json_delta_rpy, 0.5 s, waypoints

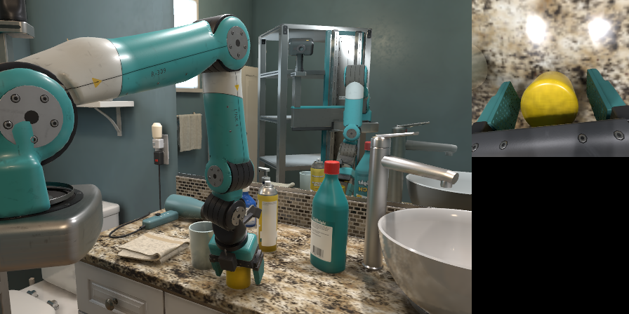R 569 188 28, 26 36 -90, 81 -59 -1, 84. Camera 376 -552 415, 24 96 -16, 97 -24 0

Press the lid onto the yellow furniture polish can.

{"arm": {"position": {"x": -1.2, "y": 0.3, "z": 0.2}, "rotation": {"roll": -0.5, "pitch": 0.1, "yaw": 0.0}, "grip": 0.53}}
